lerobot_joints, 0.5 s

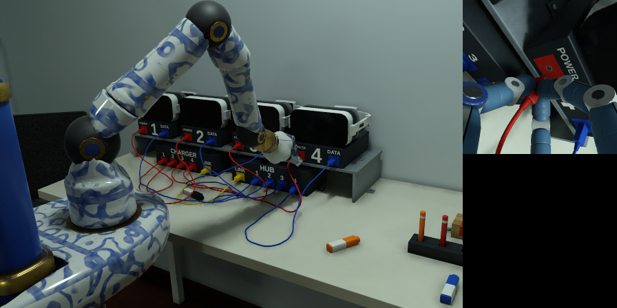R joints 40 45 23 118 -18 -35 49, 648 -139 132, 86 0 -52, 26 -86 43, 6, tips 0 -13 145, 5 3 142, -11 8 145. Torso joints 570. Base. Camera -521 -792 612, 75 57 -33, 58 -81 -6
{"j1.pos": 39.7, "j2.pos": 45.2, "j3.pos": 22.8, "j4.pos": 117.6, "j5.pos": -18.2, "j6.pos": -35.0, "j7.pos": 48.7, "grip.pos": 4, "thumb_x.pos": 0.0, "thumb_y.pos": -13.3, "thumb_z.pos": 144.9, "index_x.pos": 5.5, "index_y.pos": 3.3, "index_z.pos": 142.3, "middle_x.pos": -10.6, "middle_y.pos": 7.5, "middle_z.pos": 145.2, "t1.pos": 570.3, "forward.pos": 0.0, "left.pos": 0.0, "turn_left.pos": 0.0}

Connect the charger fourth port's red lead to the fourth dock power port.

{"j1.pos": 38.7, "j2.pos": 45.8, "j3.pos": 22.9, "j4.pos": 115.4, "j5.pos": -17.6, "j6.pos": -33.5, "j7.pos": 48.8, "grip.pos": 0, "thumb_x.pos": 0.0, "thumb_y.pos": -8.0, "thumb_z.pos": 142.1, "index_x.pos": 5.4, "index_y.pos": 3.3, "index_z.pos": 142.1, "middle_x.pos": -5.6, "middle_y.pos": -0.1, "middle_z.pos": 141.1, "t1.pos": 570.3, "forward.pos": 0.0, "left.pos": 0.0, "turn_left.pos": 0.0}
